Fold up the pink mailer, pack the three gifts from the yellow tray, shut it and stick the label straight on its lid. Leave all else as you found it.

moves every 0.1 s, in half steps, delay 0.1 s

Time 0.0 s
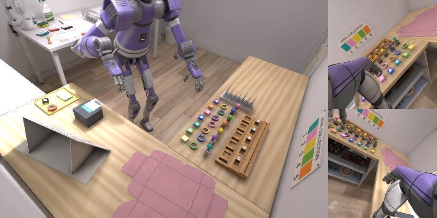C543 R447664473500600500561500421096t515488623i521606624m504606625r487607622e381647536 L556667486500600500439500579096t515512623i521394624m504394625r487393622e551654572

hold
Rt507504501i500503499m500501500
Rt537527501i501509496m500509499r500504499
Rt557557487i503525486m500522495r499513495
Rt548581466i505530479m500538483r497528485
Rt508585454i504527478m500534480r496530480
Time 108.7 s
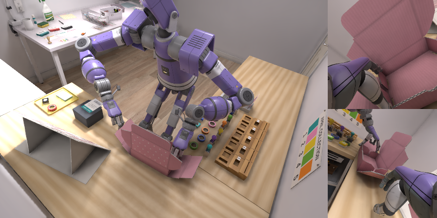C543 R458692419517596477556472422044t515518624i524576625m506576625r490540566e398631507 L530692378494599487543514589096t514519620i524394624m506393625r490460566e612648438

R536464465486470489500e505488460 Lm500504501
R538468464486470489500e515526470 Lt500497501
R540480467488468486500 Lm499505501
R540484467487468485500
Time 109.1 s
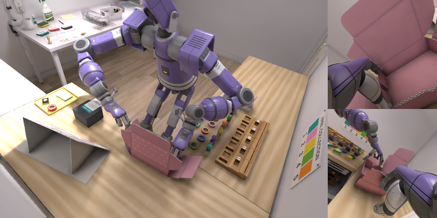C543 R467685411531591473569459440043t515518624i524576625m506576625r490540566e401634500 L530692379494599487543514589096t514518620i524394624m506393625r490460566e612648438

R540490467486472483500 Lt500498501
R540496467487474482500 Lt500498501
R538502472490482485500
R538506475491492486500 Lm501504502
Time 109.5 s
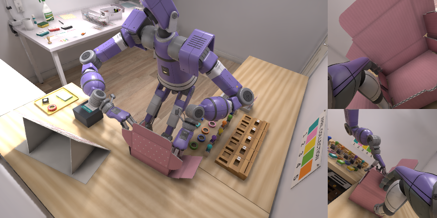C543 R476683404547584473572445458043t515518624i524576625m506576625r490540566e409647493 L530692378494599487544514589096t514518620i524394624m506394625r490460566e612648438

R528506482494498492500 Lm501504502
Rm500501501
R503502497
R500502497500500500500e497494497
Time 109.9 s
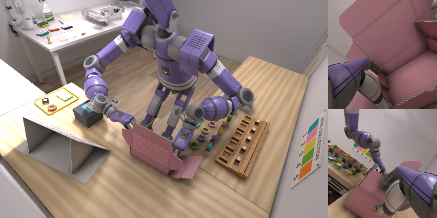C543 R480684402551581471570441460043t515518624i524575625m506575625r490540566e412650491 L530692379494599487544514589096t514518620i524394624m506394625r490460566e612648438

Ri500502501
Lt501498501
Rm501502500
R504504499
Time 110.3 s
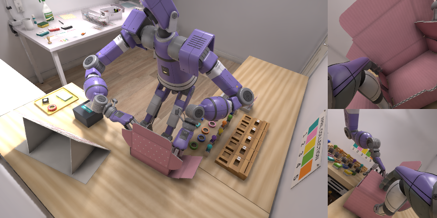C543 R479684402551581471570441460043t515518624i523575626m506576626r490540566e412649491 L530692379494599487543514589096t514518620i524394624m506394625r490460566e612648438

R517510494i501503500
R530518490501500501500
R531524488504500507500
R530528490509500514500i500504500
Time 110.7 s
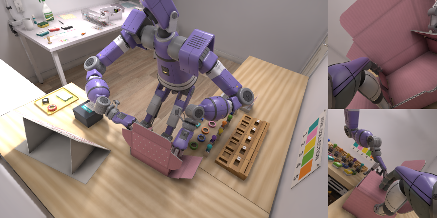C543 R483686401550581471571442460043t515518624i524575625m507576625r490540566e413650490 L530692378494599487544514589096t514518620i524394624m506394625r490460566e612648438

R525530491515500522500m499501500
R521530493516500527500i499500500
R515526493518500531500i500498500m500502501e500436442 Lt502499500
R510520493519500532500e504426438
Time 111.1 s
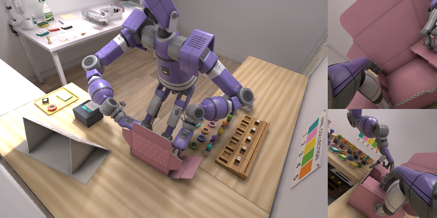C543 R488693399533593482580462454045t515518624i523577625m506577625r490540566e414641478 L530692379494599487544514589096t514518620i524394624m506394625r490460566e612648438

R506512494519500532500e512424439
R501510496518498531500t500504500e519432446
R499510499516492529500t500509500
R499510499513486527500t500512500
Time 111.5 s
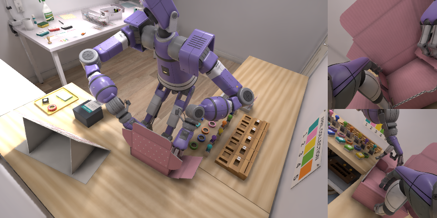C543 R488695399513599493586485452043t515520624i524576625m507578626r490540566e416629469 L530692379494599487544514589096t515519619i524394624m506394625r490460566e612647438

R499510499512490520500t500511500m500499500
R499510501509496514500t500511500
R497510503506498514500t500504499i500496500m500495499r500500499
R494510503506500514500t500502498i499495500r500500498
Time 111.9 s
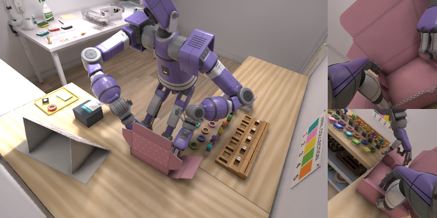C543 R487697400500600501590500457031t515531625i524577625m507578626r490540566e421624462 L530692379494599487544514589096t514519619i524394624m506394625r490460566e612647438

R496508501507500513500t500503498i499492499m500493499
R496508501506500511500t500504499i500494500r500500498
R496508501504500510500
R497506500503500508500 Lt501498501
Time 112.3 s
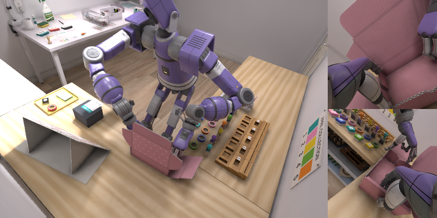C543 R486698400491599505590510457021t515535623i523571625m507571625r490540564e424621459 L530692378494599487544514589096t515519619i524394624m507393625r490460566e613647438

R497506500503500506500
R496506501
hold
R494508503 Lt500498501m499504501
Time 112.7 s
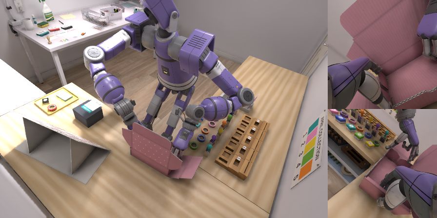C543 R486698400488599506589514457021t515536623i524572626m507571625r490540563e425619458 L530692378494599487544514589096t515519619i524394624m507394625r490460566e612647438

R494508503
R494508503
hold
R493510504
Lm500504501
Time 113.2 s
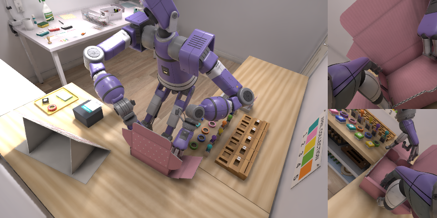C543 R485698401488599506589513457021t515536623i524572626m507572625r490540563e425619459 L530692379494599487544514589096t515519619i524394624m506393625r490460566e612647438

R492512503
hold
R492514503
hold
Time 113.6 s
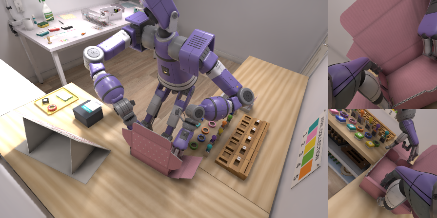C543 R485698401488599505589513457021t515536623i524573626m507572625r490540563e425620459 L530692379494599487544514589096t515519619i524394624m506393625r490460566e612647438

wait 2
R493510504
R493508504
Lt500498501
Lm500505502
R493512504
hold
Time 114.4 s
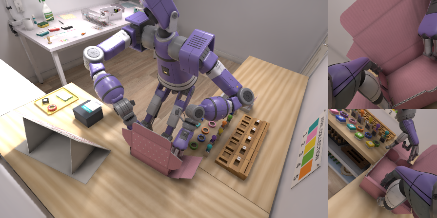C543 R485698401488599505589513457021t515536623i524573626m507572625r490540563e425620459 L530692378494599487544514589096t515519619i524394624m506394626r490460566e612647438

hold
R494508503500500497500
R496504501497500492500t500497500 Lm500505501
R497500500494498489500t500491501i500497499m500499500r500500502e486510514
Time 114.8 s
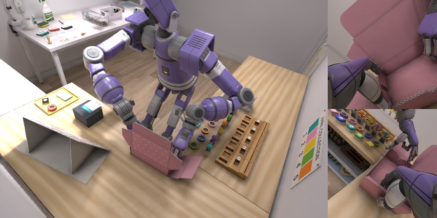C543 R485699401490599505589511456021t515536623i524573626m507572625r490540563e424620459 L530692378494599487544514589096t515519619i524394624m506394626r490460566e612647438

R499496499494498489500t500488502i500498500r500500503
R501494499496500487500t500490501
R503492500496500487500 Lm500504501
R501494499497500492500i500497499m500499500
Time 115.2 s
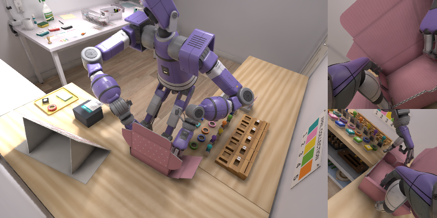C543 R486697401500600500590500457034t515524624i524573626m507572625r490540566e421623463 L530692378494599487544514589096t515519619i524394624m506394625r490460566e612647438

Rt500504500m500500501
R503504497503500506500t500510500
R503508497506500514500t500512500i500499500 Lt499498501
R501508499507500515500t500503499i499498500m500497499
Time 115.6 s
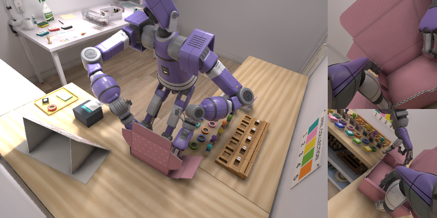C543 R486697400498600501590502457028t515530624i524572625m507572626r490540566e421623463 L530692379494599487543514589096t515519619i524394624m506394625r490460566e612647438

R497506500507500513500t500501498i499497499m500495498r500500498
R497508500506500511500t500504498i499493499m500492498 Lm499504501
R497506500503500508500t500504499m500494499r500500498
R497504500501500504500i500496500
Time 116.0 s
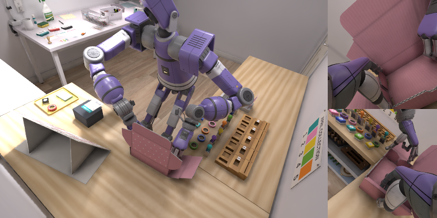C543 R486698400489599506589512457020t515534623i523569625m507568625r490540565e425620459 L530692379494599487543514589096t514518619i524394624m506393625r490460566e612647438

R496504501i500496500m499496499r500500499
Rt501504499m499495499r500501499
R493506502r500501499
Ri499495499r500500499 Lt500498501
Rt500505499i499494499m500494498
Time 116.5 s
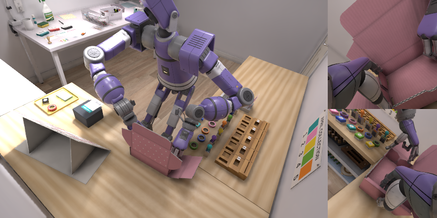C543 R486698401489599506589513457019t515535623i524569625m506569625r490541563e425620458 L530692379494599487544514589096t514518619i524394624m506393625r490460566e612647438

R492508503t500506499m500493498r500500499
Rt501507498i500493498m500492498
R492510503t501507497i499492498
Rt501508497m500491497r500500499 Lm499505501
R490512504t501509497i499491498m500490497
Rt501510497
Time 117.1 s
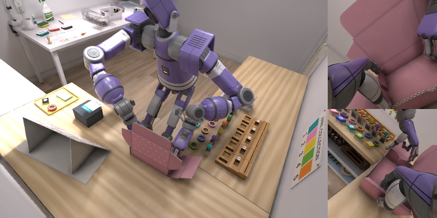C543 R485698401489599505589512457018t515536623i523569625m506569625r490541562e425620459 L530692379494599487544514589096t515518620i524394624m506393625r490460566e612647438

Rt501511496i499490498m500489497
Rt501512496
Rt501513495i499489497m499488496r500501499
Rt501514495 Lm499505502
Rt501515494i499488497m499487495 Lt499498501
R492510503t502516494r500500499
R492508503t502517493i498487497m500486495
Lt499499500
R492510503t502519492i498486496
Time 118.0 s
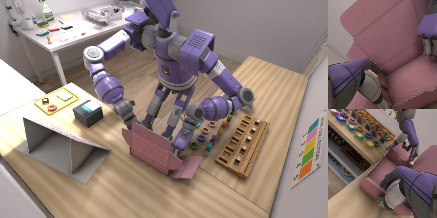C543 R485698401489599505589512457017t515536622i523568625m506568625r490542560e425620459 L530692379494599487544514589096t515518620i524394624m506393625r490460566e612647438

Rt502520492m500485494 Lm499505501
R490512504
Rt502522491i499485496m499484494r500500499
Rt502523490i499484496m499483494
hold
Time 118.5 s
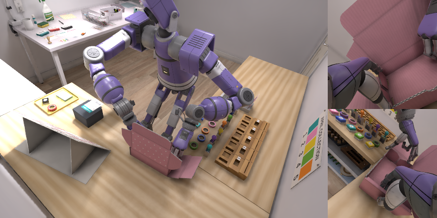C543 R485698401489599505589512457017t515537623i524568625m506568625r490542559e424620459 L530692379494599487544514589096t515518619i524394624m507393625r490460566e612647438

Rt503525489i498483495m500482493 Lt499499501
hold
R492510503t503526487i498482494m499481492r500501499
Rt503527487 Lt499497500
Rt503528486i498481494m499481492
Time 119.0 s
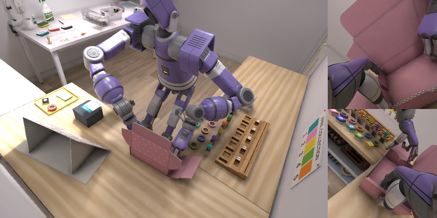C543 R485698401489599505589512457015t515537622i524567625m506567625r490542558e424620459 L530692379494599487544514589096t514518620i524394624m507394625r490460566e612647438

Lt499498500
Rt504529485i498482494m499482492r500500499 Lt500498501
R499508499t504527486i498484494
Rt505528485i497483494m499485494e503494497
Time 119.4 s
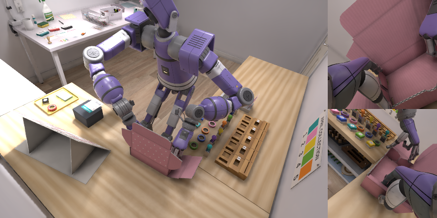C543 R484699401488599506589513457004t515542621i524562624m506561623r490543557e424620459 L530692379494599487544514589096t513518619i524394624m506393625r490460566e612647438

Rt505530483i497482493m500484493
Rt505531483i497481493 Lt501498501
R497508500501500501500t505532482m500483492r499501499
R497508500 Lm499506501
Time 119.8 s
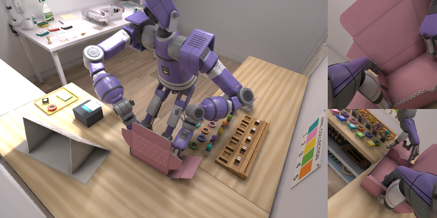C543 R485699401488599506589513457004t515542621i523561624m507560623r490543557e425619459 L530692379494599487544514589096t514518619i524394624m506393625r490460566e612647438

R497510500
R499514501
R497520503 Lm499506502
R497528503
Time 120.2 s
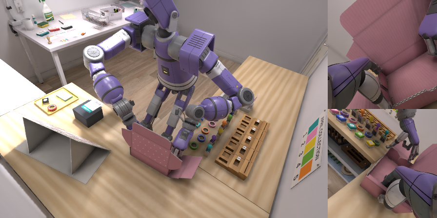C543 R484699401488599506589513457004t516542621i523561624m509560624r489544556e425619459 L530692379494599487544514589096t514518619i524394624m506393625r490460566e612647438

R497534503t505533480 Lt501498501
R497540503
R494542503 Lm499507501
R494540503
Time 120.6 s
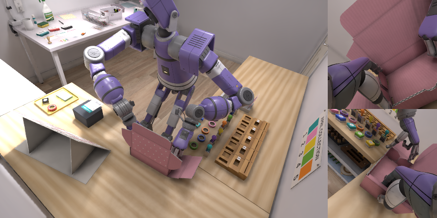C543 R485700401489599505589512456004t516540622i523559623m509559622r489544555e425621459 L530692379494599487544514589096t514518619i524394624m506393625r490460566e612647438

R499502496500500500500 L499502496500500500500m499508501
hold
Lt501498501
Lt501498501m500503501
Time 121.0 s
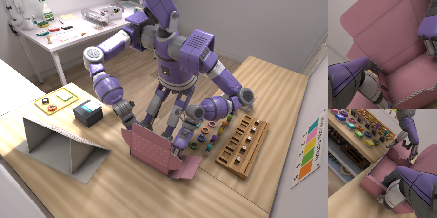C543 R485700400489599505589512456004t516540622i523559624m510558623r489544556e425621459 L530691378494599487544515589096t515518619i524394624m505397626r490460566e613647438

Lm501502501
L501492499t500494504i500508501m501505500
L501468501t500493504i500514501m501510499
R500506500 L501448501i500513501m500509499
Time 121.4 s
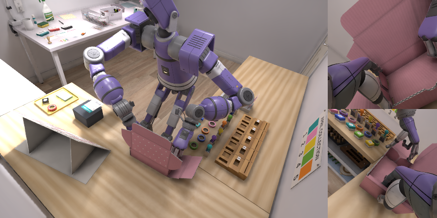C543 R485700400489599505589512456004t516540622i523559624m510558623r489544556e425621459 L530690379494599487544514589096t515513622i524400625m506401626r490460566e613646437

L501444501i500511500m500510500
L513452496500508500500t500501500i500511500m500512500
L532462481500522500500i500510500m500512500
L546470469501532501500t500495501i500501500m500503500
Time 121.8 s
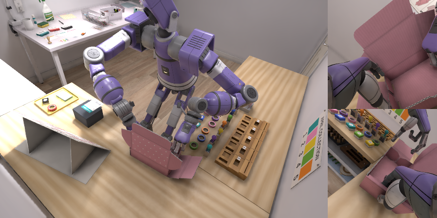C543 R485700400489599505589512456004t516540622i523559624m510558623r489544556e425621459 L531679379494599487546514588082t515511623i524415626m506414626r490460566e615641436

L550472465500534503500t500475503i499506499m500506498r500500499
L552476466497534503500t500495501i500502500m500503500r500500501
L552482466497534503500t500497499i500505500m500504500r500500501
L554490464499536501500t500498498
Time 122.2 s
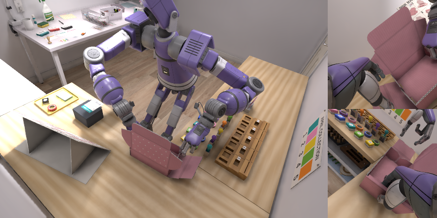C543 R485700400489599505589512456004t516540622i523559624m510558623r489544556e425621459 L542673372489599489566515574060t515496626i523421625m506422625r490460566e621633442

L556498462499536501500t500492499
L557508464497536503500t500489500
L555514466497536503500t500488500
L550524468499536501500t501482499i499509499m500509498r500500498
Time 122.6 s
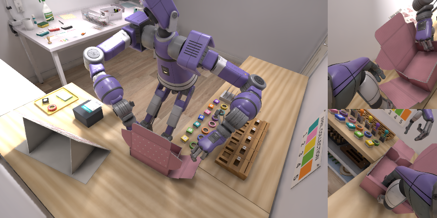C543 R485700400489599505589512456004t516540622i523559624m510558623r489544556e425621459 L555673363484598491584518551052t515490624i524424626m506423625r490460567e621631441

L546532469499536501500t500499500i500501500m500501500r500500499
L536544474497536503500t500499500
L522554483496536501500t499503500i501495500m500495501r500500501
L511562491497534500500
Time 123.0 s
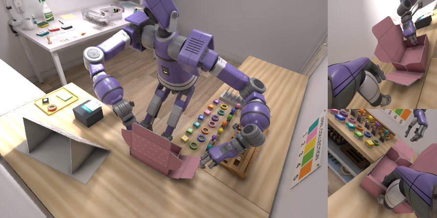C543 R485700400489599505589512456004t516540622i523559624m510558623r489544556e425621459 L564679358480598494594521529042t515483624i523426625m506426625r490460565e619631434

L504566496499536501500i500499500m500499500
L500550497499528501500
L499524499
L499508501499502499500
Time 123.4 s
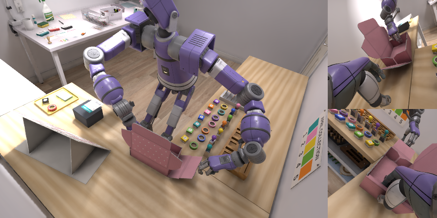C543 R485700400489599505589512456004t516540622i523559624m510558623r489544556e425621459 L565692357478597498597522504044t515483624i524424625m506424625r490460566e612633425

hold
hold
L483502509503512506500
L465500516504526513500
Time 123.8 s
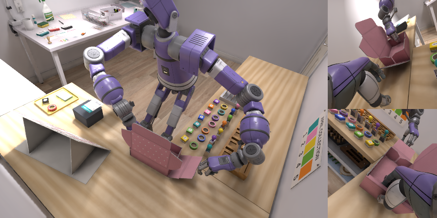C543 R485700400489599505589512456004t516540622i523559624m510558623r489544556e425621459 L564692357478597498597522503044t515483624i524424625m506424625r490460566e612634424

L456484516505532518500
L454468516503532520500
L452466518503532517500
L449472518505532518500
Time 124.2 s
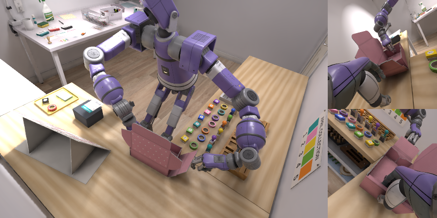C543 R485700400489599505589512456004t516540622i523559624m510558623r489544556e425621459 L556689361467594506593533484044t515483624i524424625m506424625r490460566e607638420

L452482515507530518500
L452488515509528520500
L454494516507526518500
L452500518509524517500
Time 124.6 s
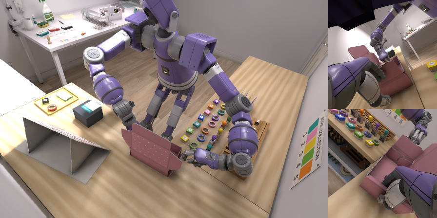C543 R485700400489599505589512456004t516540622i523559624m510558623r489544556e425621459 L545684365457588519581547465044t515483624i524424625m506424625r490460566e598643414

L457504519509514514500e470518488
L462508519507504513500e487514502
L471512519
L475518520
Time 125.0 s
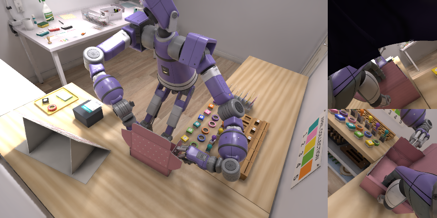C543 R485700400489599505589512456004t516540622i523559624m510558623r489544556e425621459 L534684370449581529571558460043t515483624i523426625m506424625r490460566e591648412

L475524520496500493500
L479528519491500486500i501497500
L482530516490500479500
L485530513485500475500i501498500
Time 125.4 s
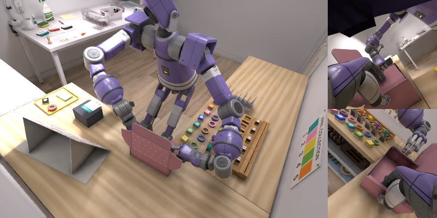C543 R485700400489599505589512456004t516540622i523559624m510558623r489544556e425621459 L530688374453584526573554458043t515483624i523425625m506424625r490460566e593649415

L486526509484500471500
L492520506481500468500i500501500m501499501
L496512501481500468500
L497510500481502468500t500497500i499502500
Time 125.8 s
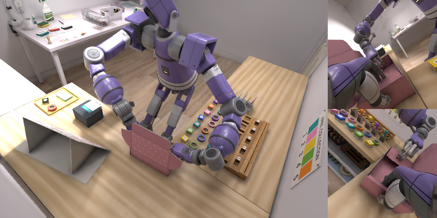C543 R485700400489599505589512456004t516540622i523559624m510558623r489544556e425621459 L528694376472595516582532453044t515483624i524423625m506423625r490460566e596647415

Ri498484493m495484491 L497510500482508472500t500492500i500507500
L500510500487512476500t500489500i500508500m499500500
L503510497490510482500t500489500i500499500
R500506500 L503510497491504486500t501496499i499503499m499504499
